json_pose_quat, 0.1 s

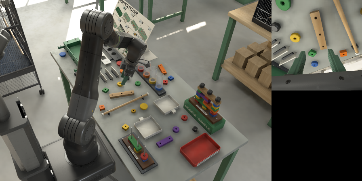R 425 270 115, -31 16 -94, -46 -89 0, 50. Base. Camera -89 -707 1143, 37 60 -71, 86 -51 1
{"arm": {"position": [0.425, 0.270, 0.115], "rotation": [0.040, -0.957, 0.232, 0.171], "gripper": 0.050}, "base": [0.000, 0.000, 0.000]}

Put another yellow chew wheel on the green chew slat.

{"arm": {"position": [0.438, 0.320, 0.100], "rotation": [0.029, -0.968, 0.178, 0.173]}}
